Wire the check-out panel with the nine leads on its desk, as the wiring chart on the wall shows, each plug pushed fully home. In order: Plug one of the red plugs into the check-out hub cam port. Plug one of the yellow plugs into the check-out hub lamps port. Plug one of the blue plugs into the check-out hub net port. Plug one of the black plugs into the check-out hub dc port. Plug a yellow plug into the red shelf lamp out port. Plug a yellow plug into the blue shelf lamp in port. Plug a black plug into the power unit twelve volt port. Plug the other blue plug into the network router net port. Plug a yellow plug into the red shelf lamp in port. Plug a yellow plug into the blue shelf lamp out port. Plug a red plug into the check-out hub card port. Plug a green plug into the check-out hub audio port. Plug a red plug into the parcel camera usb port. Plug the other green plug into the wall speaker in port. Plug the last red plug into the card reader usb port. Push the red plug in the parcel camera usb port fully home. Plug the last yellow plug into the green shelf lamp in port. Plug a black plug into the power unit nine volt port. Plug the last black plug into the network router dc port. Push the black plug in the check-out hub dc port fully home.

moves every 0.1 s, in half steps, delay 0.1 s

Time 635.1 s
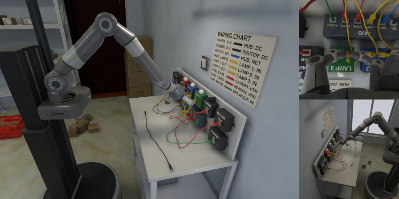C526 R568623492577560519477499597008t500480659i530625657m500511661r470626656e449507472

Rt500489500i500502498
Rt500495500i500503496m500506501
Ri500504495m500499501
Rt500501500i500504495
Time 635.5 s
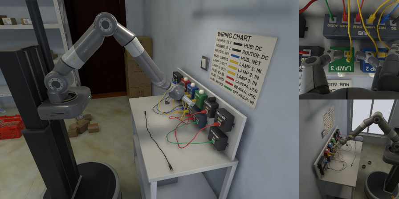C526 R567623492577560519477498597034t500471658i530622659m500529659r470625657e449507471

Ri500505494
R500498498i500505493
R496492498i500506493
R490482497i500506492
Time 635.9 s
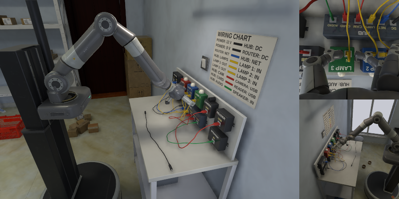C526 R567623491577560519477498597031t500472658i530623659m500526660r470625657e448507471

R486476498501500506500i500507491
R486476498499498512500i500508489
R487476495498498518500i500505494
R487478495497496525500i500501499
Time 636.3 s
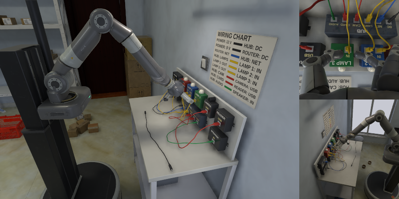C526 R564618491574565520476498597031t500472658i530626656m500526660r470625657e445503468

R485474496497496527500i500499501
R485470492497496527500e497504412
R487474495497494527500i500502498e501508429
R490480499499494522500e504512451
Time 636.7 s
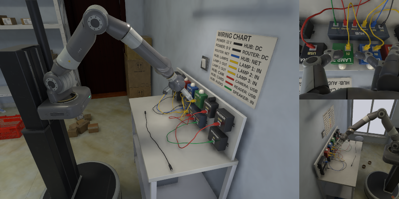C526 R561612489560578519475496597031t500472658i530623659m500526660r470625657e443502452

R492486499500496516500
R494492499501498512500
R496494500501500508500
hold
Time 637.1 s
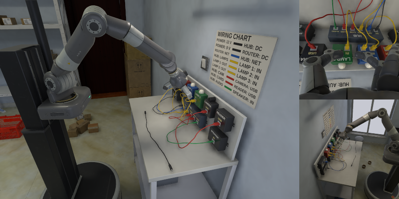C526 R559610489550584520473493596031t500472658i530623659m500526660r470625657e443503445

hold
hold
hold
hold
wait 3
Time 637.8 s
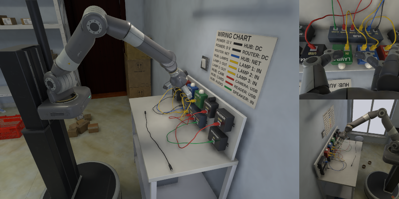C526 R559610489550584520473493596031t500472658i530623659m500526660r470625657e443504445

R489506507498496498500t500501499i500502498m500498499
R473512513495492495500t500505497i500499500m500491496r500495504
R456520521493490491500t500501499i500502498m500498499r500499500
R441528529490486487500t500506498i500501499m500492497r500496504
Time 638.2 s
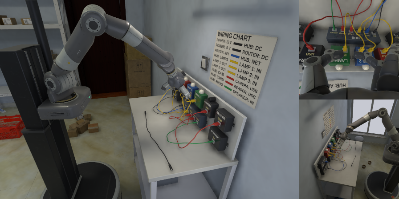C526 R555612491551583520469496595024t500474657i530620661m500521658r470623659e442502446

R430534535488478487500t500501501i500505495m500501502r500503498
R420538538489474489500t500501500i500504497m500497500r500500501
R416540538493470493500t500505498i500500499m500491497r500497503
R416540540495468495500t500500501i500505496m500502502r500501499
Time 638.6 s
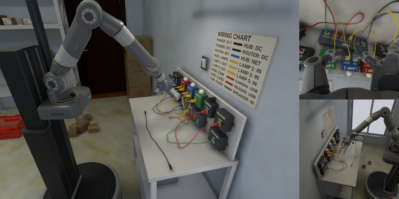C526 R539619499555580523453507588020t500476657i530621660m500519658r470623659e436496455

R418542538496468498500
R418542542496466500500m500507503r500503497
R418542540496466500500r500503497
R418542540498466500500r500503497
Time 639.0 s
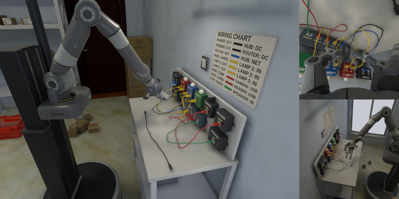C526 R521628509549580534433511573021t500477658i530625657m500521660r470622660e433494457

R422538540498466502500r500504496
R429536533499466508500
R447528525499472510500
R465520514499480512500r500503497
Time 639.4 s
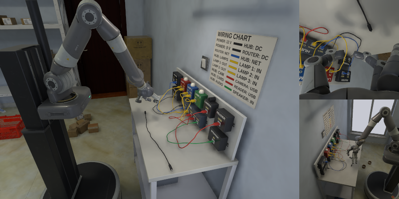C526 R504636517537582543416509554022t500476658i530625657m500522660r470622660e436496454

R472516516499482512500
R471516514499480512500e541570386
R462520519500476516500e545590386
R464526518502476514500r500503497e542588412
